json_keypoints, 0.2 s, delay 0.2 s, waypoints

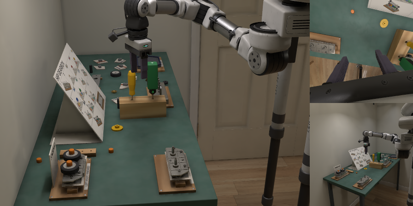R 665 -66 272, 0 1 -100, 41 -91 -1, 65. Base. Camera 713 1332 781, -7 -91 -41, -100 8 -1
{"arm": {"points": [666.0, -66.5, 392.3, 648.0, -27.2, 272.6, 683.0, -104.5, 272.0]}, "base": [0.0, 0.0, 0.000]}

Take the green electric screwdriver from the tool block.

{"arm": {"points": [653.6, -165.3, 403.2, 645.0, -123.2, 283.4, 661.2, -206.5, 283.0]}, "base": [0.3, -0.4, 0.000]}
